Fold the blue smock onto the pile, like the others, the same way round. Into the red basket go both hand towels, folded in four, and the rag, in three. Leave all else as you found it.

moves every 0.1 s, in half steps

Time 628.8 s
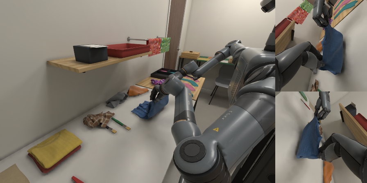C526 R560595458466591521414479454000t515539624i524550625m506550626r487547621e677524482 L530595410466592521496521402000t515459624i524447626m506449626r487453621e534565288

R530524479 L532526480
R530526479499500497500 L532526480498500499500
R530528479497500496500 L531526482
R529528481 L531528482499500497500
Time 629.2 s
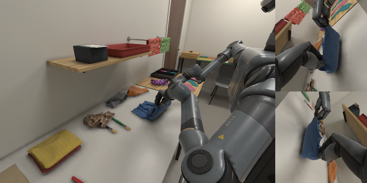C526 R567601453468592521413480454000t515539624i524550625m506550626r487547621e680525481 L537601406467592520496520402000t515459624i524447626m506449626r487453621e539568284

R529528481 L531530482
R530528479 L531530482
R529528481 L529528483
R529530483 L529530483498500499500
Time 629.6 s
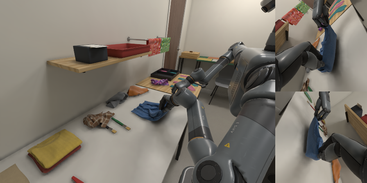C526 R573607449468593520413480454000t515539624i524550625m506550626r487547621e683527480 L544607402468593520497520402000t515459624i524447626m506449626r487453621e544572281

R527532482 L529532483
R527532482 L527532482
R526532484 L527534482
R526534484 L526534484
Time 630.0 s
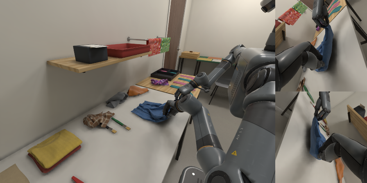C526 R579614446468593520413480454000t515539624i524550625m506550626r487547621e686532478 L549614399468593520497520402000t515459624i524447626m506449626r487453621e550575277

R524534483 L525536486
R523536485 L524536487
R520538487 L521538488
R517536488 L519536489
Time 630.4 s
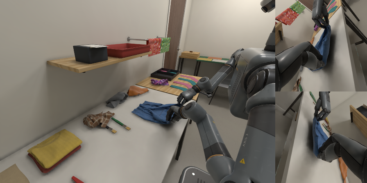C526 R584622442468593520413480454000t515539624i524550625m506550626r487547621e690538476 L554622396468593520497520402000t515459624i524447626m506449626r487453621e556578275

R513528491 L515530492
R510520494 L510520494
L504510497
R501502498
